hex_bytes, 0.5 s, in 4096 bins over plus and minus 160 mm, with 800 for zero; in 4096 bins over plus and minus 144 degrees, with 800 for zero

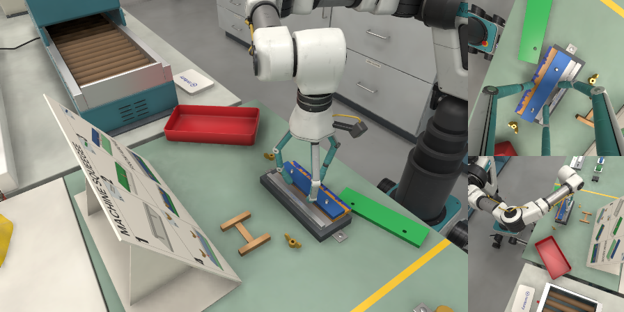R 116 529 503, 0 100 0, -86 0 -52, 60, tips 0 -36 199, 32 18 199, -31 18 199. Camera 1427, -5 66 75, 100 7 0

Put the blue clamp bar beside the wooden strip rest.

810804821800800800A7F800800800800800800800800800
